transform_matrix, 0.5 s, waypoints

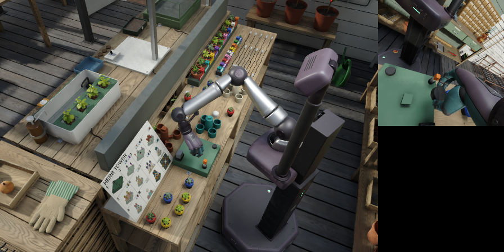R 342 337 147, 1 1 -100, -100 -8 -1, 31, tips 15 21 124, 23 68 125, 5 68 125, -10 41 57, -22 41 51. Base. Camera -344 1018 1461, 48 -44 -75, -65 -76 3
matrix: 0.078 -0.997 0.005 0.342 -0.997 -0.078 0.006 0.337 -0.006 -0.006 -1.000 0.147; gripper: 0.031; thumb: 0.015 0.021 0.124; index: 0.023 0.068 0.125; middle: 0.005 0.068 0.125; ring: -0.010 0.041 0.057; little: -0.022 0.041 0.051
base: 0.000 0.000 0.000

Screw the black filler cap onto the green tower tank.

matrix: 0.636 -0.771 0.001 0.343 -0.771 -0.636 -0.002 0.202 0.002 0.000 -1.000 0.106; gripper: 0.016; thumb: 0.017 0.050 0.115; index: 0.022 0.054 0.121; middle: 0.005 0.053 0.119; ring: -0.011 0.042 0.056; little: -0.022 0.042 0.050
